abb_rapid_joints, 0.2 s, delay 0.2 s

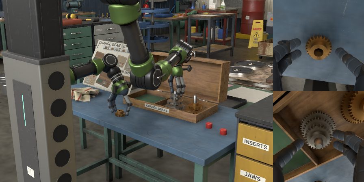R joints -12 21 84 30 -81 128, 608 -51 89, 0 -2 -100, -41 -91 2, 54, tips 0 -37 145, 12 34 146, -12 35 147. L joints -13 -15 115 37 -87 110, 361 91 23, -1 2 -100, 9 -100 -2, 63, tips 0 41 145, 12 -40 146, -12 -40 146. Torso joints 637. Base. Camera -733 -1085 600, 69 67 -29, 69 -72 -1
T_ROB_R: MoveAbsJ [-12.4,21.0,84.1,30.5,-80.5,128.2], vmax, fine, tool0;
T_ROB_R: g_MoveTo 53.9;
T_ROB_R: Set_thumb [0.0,-36.5,144.8];
T_ROB_R: Set_index [11.5,34.1,146.2];
T_ROB_R: Set_middle [-11.5,34.9,146.6];
T_ROB_L: MoveAbsJ [-13.0,-15.3,115.1,37.0,-86.8,110.2], vmax, fine, tool0;
T_ROB_L: g_MoveTo 63.4;
T_ROB_L: Set_thumb [0.0,40.6,144.8];
T_ROB_L: Set_index [11.5,-40.2,146.3];
T_ROB_L: Set_middle [-11.5,-39.7,146.3];
Set_torso [636.5];
Set_base [0.0,0.0,0.0];

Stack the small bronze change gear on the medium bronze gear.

T_ROB_R: MoveAbsJ [-5.5,17.2,96.6,31.9,-90.5,129.6], vmax, fine, tool0;
T_ROB_R: g_MoveTo 58.8;
T_ROB_R: Set_thumb [0.0,-38.4,144.9];
T_ROB_R: Set_index [11.5,36.5,146.2];
T_ROB_R: Set_middle [-11.5,36.9,146.6];
T_ROB_L: MoveAbsJ [-13.1,-15.4,113.8,36.9,-85.5,109.3], vmax, fine, tool0;
T_ROB_L: g_MoveTo 64.5;
T_ROB_L: Set_thumb [0.0,41.1,145.2];
T_ROB_L: Set_index [11.5,-40.6,146.1];
T_ROB_L: Set_middle [-11.5,-40.1,146.3];
Set_base [-0.2,0.0,0.0];
